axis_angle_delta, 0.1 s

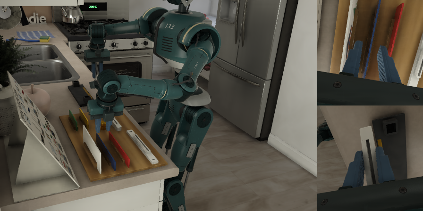R 420 -71 142, 1 -1 -100, 100 0 1, 19. L 546 411 122, -1 -35 -94, -100 2 1, 26. Base. Camera 880 1464 696, -42 -81 -40, -90 44 6

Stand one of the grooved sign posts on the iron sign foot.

right position: 1.5 -6.5 -0.3; rotation: -1.00 0.02 0.00 11.6; gripper: 0.0
left position: 0.0 0.0 0.0
base: 0.0 0.0 0.0
